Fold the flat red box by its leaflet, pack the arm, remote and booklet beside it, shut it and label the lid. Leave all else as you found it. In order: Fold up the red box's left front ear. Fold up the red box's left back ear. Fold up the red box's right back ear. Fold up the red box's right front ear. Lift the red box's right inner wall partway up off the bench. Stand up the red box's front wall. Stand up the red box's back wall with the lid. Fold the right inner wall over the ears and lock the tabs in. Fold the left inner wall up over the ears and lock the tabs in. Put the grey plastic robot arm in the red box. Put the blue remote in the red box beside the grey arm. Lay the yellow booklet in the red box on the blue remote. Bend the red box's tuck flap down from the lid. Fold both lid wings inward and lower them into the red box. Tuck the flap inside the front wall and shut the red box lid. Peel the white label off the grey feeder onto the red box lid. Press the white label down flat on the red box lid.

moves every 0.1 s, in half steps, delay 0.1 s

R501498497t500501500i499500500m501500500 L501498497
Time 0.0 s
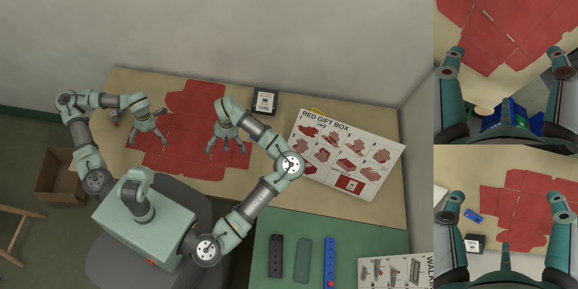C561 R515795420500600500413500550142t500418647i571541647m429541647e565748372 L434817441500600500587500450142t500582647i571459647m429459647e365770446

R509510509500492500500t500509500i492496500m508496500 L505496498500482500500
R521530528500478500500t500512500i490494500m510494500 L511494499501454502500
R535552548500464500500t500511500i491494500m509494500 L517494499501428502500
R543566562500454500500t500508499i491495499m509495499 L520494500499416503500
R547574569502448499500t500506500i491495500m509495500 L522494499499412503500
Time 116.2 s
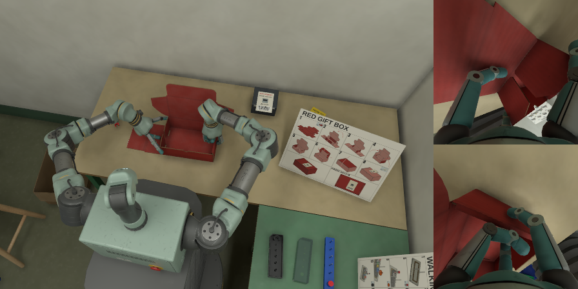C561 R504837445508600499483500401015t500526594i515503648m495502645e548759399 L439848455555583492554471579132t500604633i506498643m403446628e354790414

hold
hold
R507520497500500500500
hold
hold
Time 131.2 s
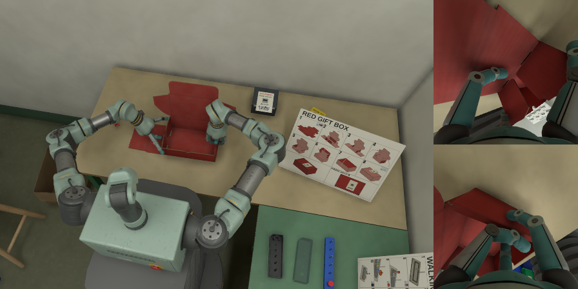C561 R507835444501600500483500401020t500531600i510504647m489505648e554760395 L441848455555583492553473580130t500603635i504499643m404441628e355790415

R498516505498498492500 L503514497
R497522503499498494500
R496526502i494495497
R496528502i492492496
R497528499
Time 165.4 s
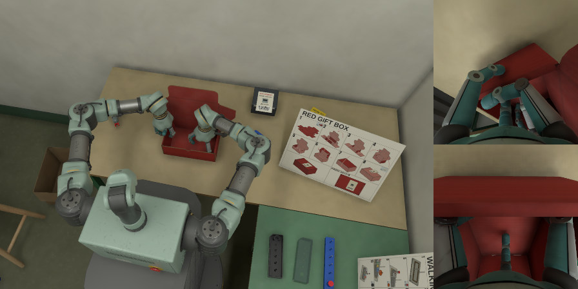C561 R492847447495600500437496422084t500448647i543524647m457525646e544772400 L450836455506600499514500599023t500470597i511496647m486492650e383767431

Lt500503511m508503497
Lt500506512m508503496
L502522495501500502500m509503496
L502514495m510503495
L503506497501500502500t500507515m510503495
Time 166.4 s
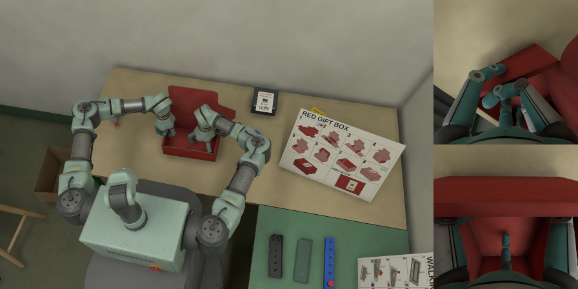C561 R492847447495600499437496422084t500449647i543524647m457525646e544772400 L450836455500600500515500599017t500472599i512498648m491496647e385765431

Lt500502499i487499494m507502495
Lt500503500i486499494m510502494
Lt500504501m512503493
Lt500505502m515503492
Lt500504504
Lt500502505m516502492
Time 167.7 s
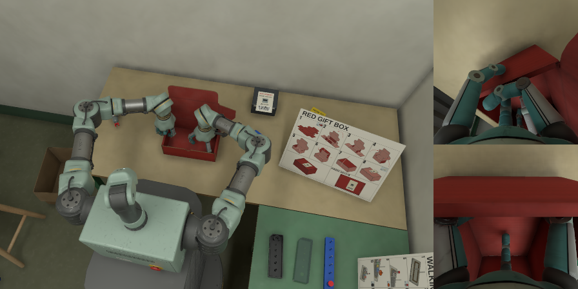C561 R492847447495600500437496422084t500449647i543524647m457525646e544772400 L450837455496600501515499599015t500474595i512497647m492496646e387764432

L500530500501500506500t500497507m510505494
L499534498t500497510m513506492
L500538496500502504500t500499512
L499544494t500503516m513506492
L499548494t500507515
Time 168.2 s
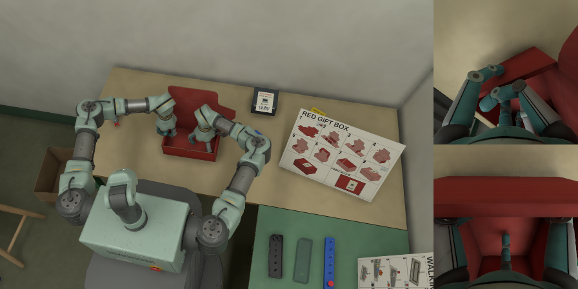C561 R492847447495600500438496422084t500449647i542524647m457525646e544772400 L450837456494600501515500599021t500468594i512495647m491495646e389764432

L498552492502500504500
hold
hold
Rt500503500i503502499
Rt500504500i504504499
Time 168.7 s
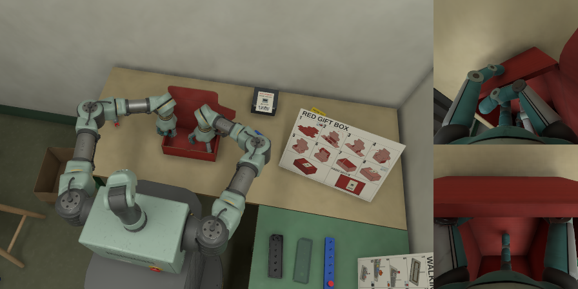C561 R492847447495600500437496422084t500448647i542524647m457525646e544772400 L450838456494600501515500599020t500469592i512496647m492495646e390765432

Rt500505499i505505498
Rt500504500i506504500
Ri505502501
Rt500501501i501497502
L498542492
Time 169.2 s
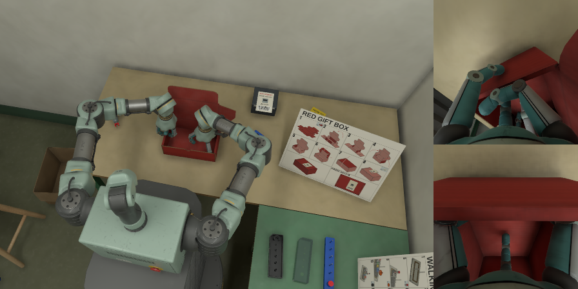C561 R492847447495600502437498422084t500451646i544527644m457525646e545773399 L450838456494600501515500599019t500470590i512495647m492495645e390765432

L498534492501500502500
L498524492
L497512493502500499500
L497508493502500499500
L498508495
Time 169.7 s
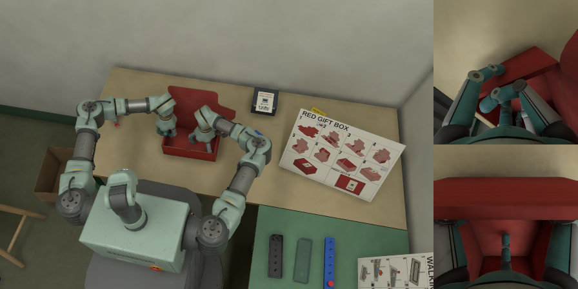C561 R492847447495600502437498423084t500450646i544526644m457525646e545773399 L450837455494600500515501599019t500470594i512496647m491496646e390764432

L498510496502500499500
hold
hold
Lt500503507i506497500m494497500
Lt500506506
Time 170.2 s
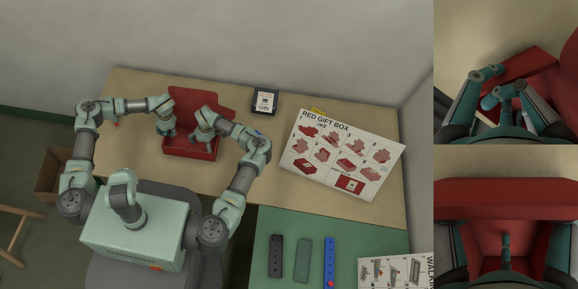C561 R492847447495600502437498423084t500450646i544526645m457525646e545772399 L450837455495600501515500599018t500470596i512497648m492498645e388764432

R500522496 Lt500506505i506497500m494496500
Lt500506504i506497499m494496499
Lt500506504i506496499m494496499
Lt500506506i508495500m494497499
Lt500506510i510494501m493496500
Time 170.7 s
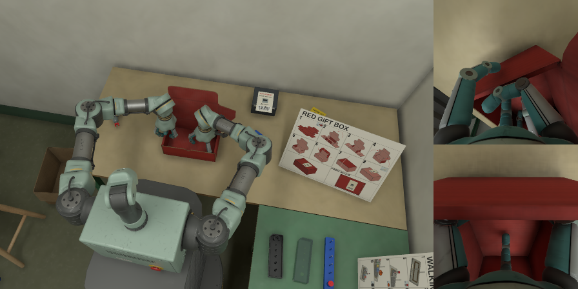C561 R492847447495600502437498423084t500450646i544526645m457525646e545772399 L450837455495600501515500599028t500475591i521492647m483492644e388764432

Lt500505515i511494502m492495501
Lt500504518i511494501m491495501
L499510503t500501516m491495501
Lt500500513i505497500m491495500
Lt500499511m491495500
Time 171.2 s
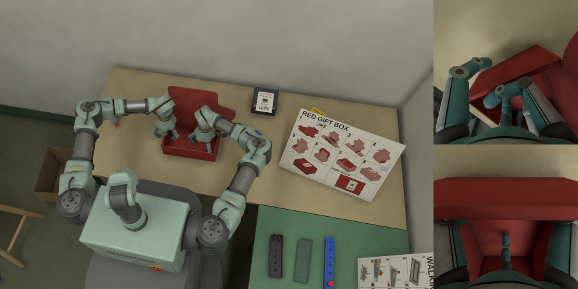C561 R492847447495600502437498423084t500450646i543526645m457525646e545773399 L450837454495600501515499599048t500474598i535484648m471486645e388764432

Lt500498510m493496500
Lt500499511
L499508498499500498500t500501511
L498500496498500495500t500504510
L497492497498500492500t500507509
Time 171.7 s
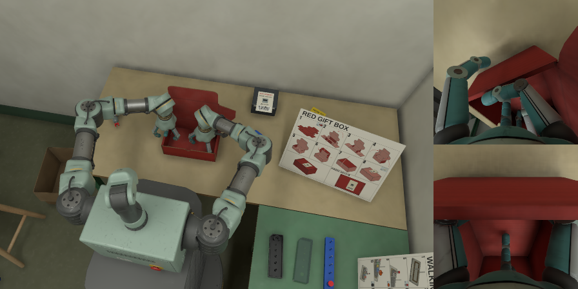C561 R492847447495600502437498423084t500450646i544526645m457525646e545772399 L450837455496600501515499599059t500468604i537483648m463481645e388764432

L497486497498500492500t500509505
L496486502t500508500
L498488501t500506499
Lt500498494i500499500m500499501
Lt500495496i499498499
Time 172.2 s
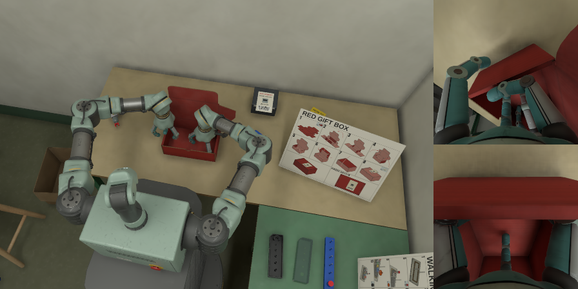C561 R492847447495600502437498423084t500450646i544526645m457525646e545772399 L450834455500600500515500599054t500478606i537483648m463481645e385764431

Lt500494497i499497499m501499501
Lm501499501
Li500498499
hold
hold
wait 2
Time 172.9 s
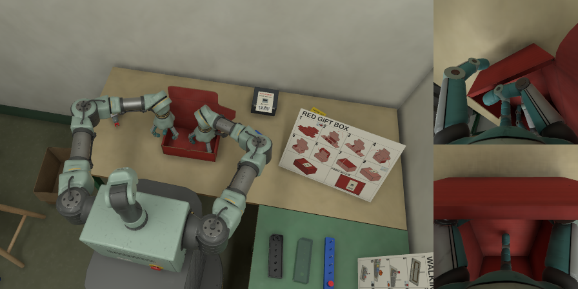C561 R492847447495600502437498423084t500450646i544526645m457525646e545772399 L450834455500600500515500599058t500471603i535480647m464479647e385763431

hold
R500492496 L500474500t500511517i490506500m511506500
R500458496 L497448499500496500500t500544539i497501500m503502500
R500422496 L487426491500482500500t500570540i506496500m494496500
R502390495t500498500i500501501 L474420477500462500500t500566525i516491500m484491500
R506382489501502502500t500498500i499501501 L459430464500442500500t500541507
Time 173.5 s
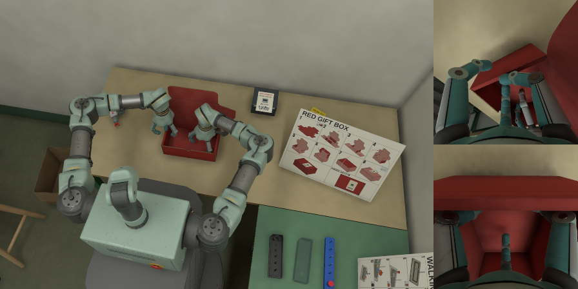C561 R492840447493600501437497422083t500452647i545524646m457525646e547766399 L449826455500600500509500600054t500523644i535480647m465480647e382758431

R516384482500508500500 L450442459500430500500t500518501
R540404467499522498500 L446458459500424500500t500507500
R567426450496534495500 L445462461500422500500
R587444436496544495500 L447462461500420500500
R595450428496546495500 L448462458500422500500
